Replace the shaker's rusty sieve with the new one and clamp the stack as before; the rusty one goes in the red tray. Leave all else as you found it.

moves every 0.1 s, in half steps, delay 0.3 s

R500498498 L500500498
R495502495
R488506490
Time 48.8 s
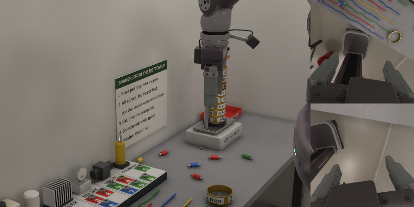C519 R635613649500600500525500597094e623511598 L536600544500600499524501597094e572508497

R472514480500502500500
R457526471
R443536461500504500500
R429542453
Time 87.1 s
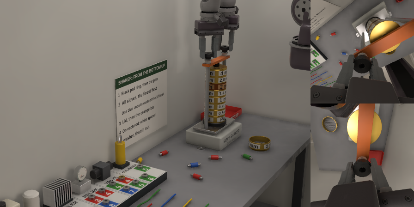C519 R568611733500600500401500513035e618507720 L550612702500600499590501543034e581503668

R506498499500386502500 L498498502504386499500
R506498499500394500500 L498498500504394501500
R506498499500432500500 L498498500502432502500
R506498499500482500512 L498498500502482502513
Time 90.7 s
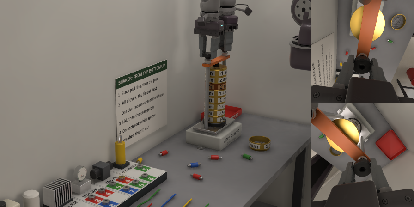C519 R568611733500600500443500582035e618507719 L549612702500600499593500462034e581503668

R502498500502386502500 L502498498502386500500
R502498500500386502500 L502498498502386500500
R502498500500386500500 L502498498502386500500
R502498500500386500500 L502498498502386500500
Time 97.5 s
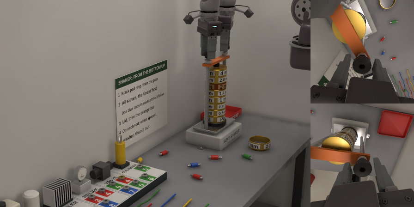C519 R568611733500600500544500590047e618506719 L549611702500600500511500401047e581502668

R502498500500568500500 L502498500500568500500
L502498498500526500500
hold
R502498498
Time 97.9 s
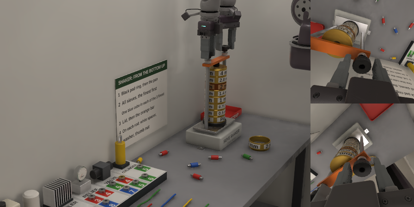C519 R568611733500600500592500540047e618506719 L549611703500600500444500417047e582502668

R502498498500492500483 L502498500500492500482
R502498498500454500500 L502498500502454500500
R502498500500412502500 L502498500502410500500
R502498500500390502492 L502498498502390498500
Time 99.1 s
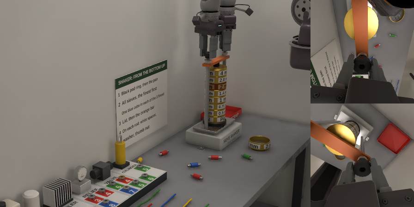C519 R568611733500600500461500592034e618506719 L549611702500600499582500443034e582503668

R502498500500384502500e500502502 L502498498502386500500e495494505
R502498500502384500500 L502498498502386500500
R502498500502386502500 L502498498502386500500
R502498500500386502500 L502498498502386500500
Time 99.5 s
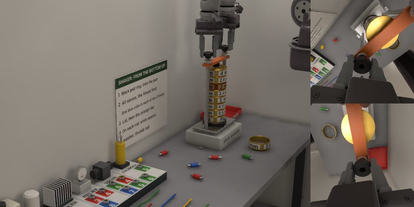C519 R568610733500600499405500533034e619507719 L549611702500600500597500523034e582502668

R502498500500386500500 L502498498502386500500
R502498500500386502500 L502498498502386500500
R502498500500394502500 L502498500502394498500
R502496500500432500500 L502496500500432500500
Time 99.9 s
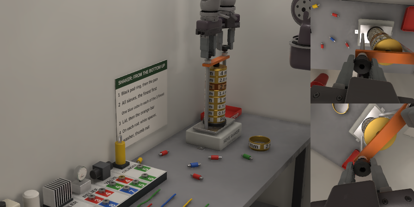C519 R568610733500600500418500443034e619507719 L549611702500600500538500592034e582502668

R502492500 L502494498500474500500
L502494498
hold
hold
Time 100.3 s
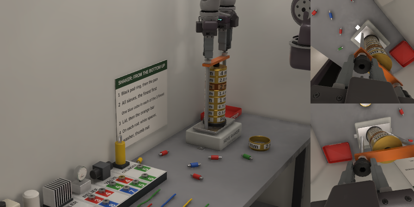C519 R568610733500600500447500415034e619506719 L549611702500600500498500600034e582502668

L502498500
Re506508499 L502496500e505508495
R504488497 L502488500
R506478497 L502476498
R512468498 L494466491
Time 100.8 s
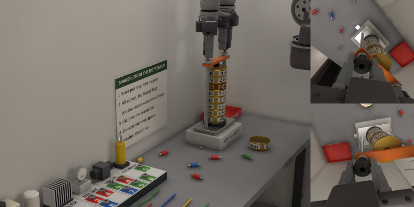C519 R568610733500600500447500415034e619507719 L549610702500600500498500600034e582502667

R526470498500504500500 L484470478
R550478498500512500500 L461480460
R575492498500516500500 L444494444
R593502497500520500500 L432514434
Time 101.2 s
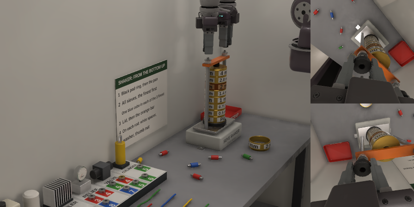C519 R570605733500600500447500415034e624503718 L548606701500600500498500600034e583500664

R601510495500524498500 L432532432
R597530496500528498500 L444560442498500502500
R586554496500530498500 L461584460
R563578500502530498500 L480602479
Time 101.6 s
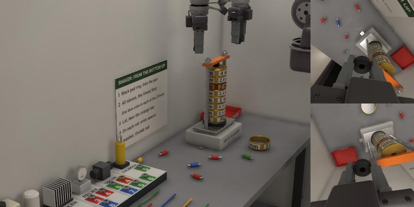C519 R588604732499600500434499425034e636497717 L535607688501600501498499600034e575502658

R540592499502526498500 L493608493
R524600500500524500500 L498610500
R516602499500524502500 L502610500
R512602498500524502500 L504610499
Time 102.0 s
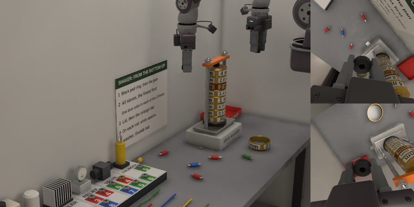C519 R602620732501600500420501440034e634502719 L529627682501600500498500600034e565515660

R512602498500524502500 L504610499
R512602498500524502500 L504610499
R512602498502522502500 L504610499
R512602500502522502500 L502610500
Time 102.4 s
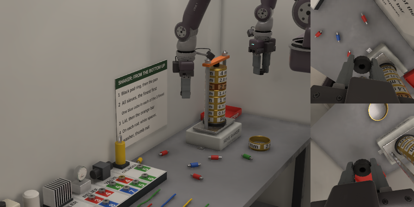C519 R604639732501600499412500453034e623518724 L529648682501600500498500600034e558532665

R510602500500522502500 L502608500
R510602498500524502500 L504600499
R510600498500522502500 L504590501
R510592500500518502500 L504578501
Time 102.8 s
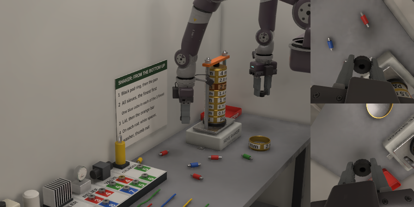C519 R607664732501600500404501471034e615537728 L529674682501600500498500600034e554553667

R506582501500512502500 L504566499
R504570499502508502500 L504548499
R502560498 L502532500
R502542498 L502522500
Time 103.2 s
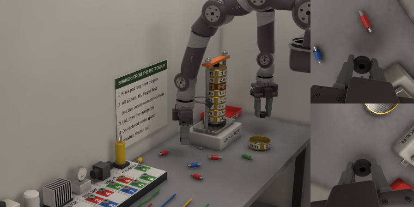C519 R609684732500600499401500484034e611557730 L529691682500600500498500600034e554570667

R500526500 L504516499
R500518500 L502508500
R502514500 L502504500
R500508500
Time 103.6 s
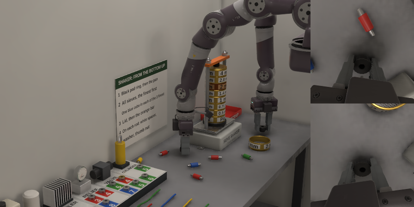C519 R609694731500600501401500485034e611567730 L529696682500600500498500600034e555576667

hold
hold
R500500500 L500500500
hold
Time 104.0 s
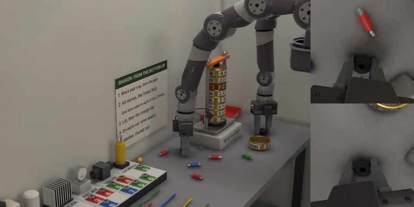C519 R609696731500600501401500485034e611569730 L529696682500600500498500600034e555576667

hold
hold
R502498500 L502498500
hold
hold
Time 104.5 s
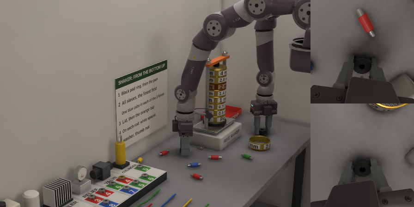C519 R609696731500600501401500485034e611569730 L529696682500600500498500600034e555576667

hold
R502498498500500500522 L502498500500500500522
hold
hold
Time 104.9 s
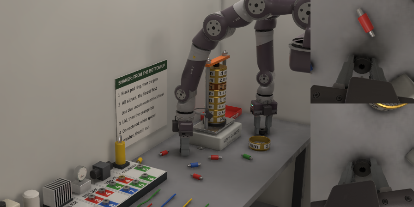C519 R609696731500600500401500485034e611568730 L529696683500600500498500600034e555576667

hold
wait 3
R502496500 L502494498
R500490502 L504486497
R500474502 L504468499
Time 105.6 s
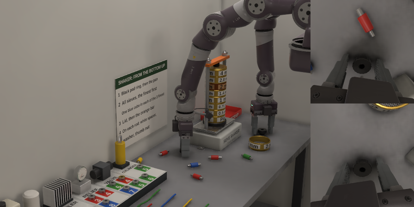C519 R609696731500600500401500485056e611568729 L529696683500600500498500600056e555576667

R502454500 L502446500
R504442497 L502428500500510500500
R502438498 L502416500500522500500
R502448500 L502406500500534500500
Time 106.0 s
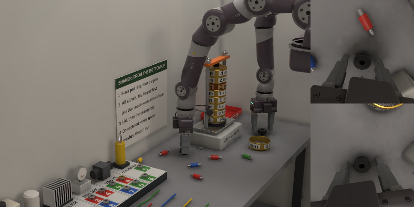C519 R609689731500600500401500485056e611563730 L529688682500600500499500600056e554569667

R502466500 L502398500498546500500
R502482500 L502394500498552500500
L502392500498554498492
L504392497498554498500
